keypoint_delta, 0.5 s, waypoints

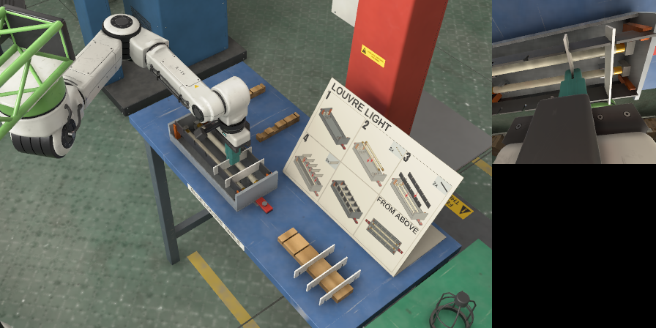R -41 1172 1062, 0 100 0, 60 0 -80, 2. Base. Camera 2061, 0 75 66, 100 1 0

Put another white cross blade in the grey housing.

R501500500487500516511501484 B500500500
